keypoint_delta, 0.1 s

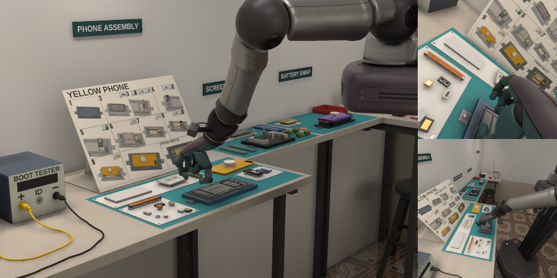R -40 479 1479, -1 100 1, -71 -1 70, 28, tips 16 18 107, 16 77 109, 6 43 75, -10 40 66, -22 39 59. Camera 525, 0 24 97, 100 0 0

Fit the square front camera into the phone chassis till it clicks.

R445504452492499509512500488t501512499i501490499m500500500r500500500l500500500
